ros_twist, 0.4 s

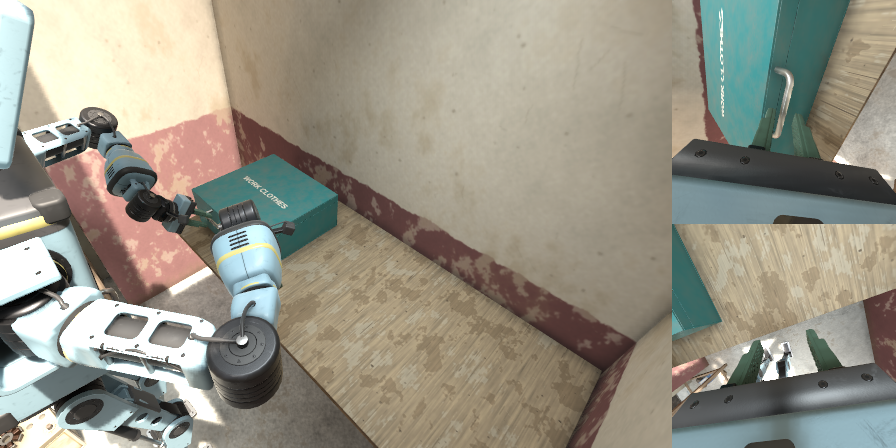R 393 -274 244, 21 -3 -98, -14 -99 0, 61. L 423 135 149, 74 -2 -68, -68 1 -74, 25. Base. Camera 99 -784 924, 53 52 -66, 71 -70 2

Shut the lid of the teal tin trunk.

right_twist: {linear: {x: 0.000, y: 0.000, z: 0.000}, angular: {x: 0.00, y: 0.00, z: 0.00}}
right_gripper: {position: 0.061}
left_twist: {linear: {x: -0.039, y: 0.003, z: 0.050}, angular: {x: 0.01, y: 0.04, z: 0.02}}
left_gripper: {position: 0.032}
cmd_vel: {linear: {x: 0.000, y: 0.000}, angular: {z: 0.000}}
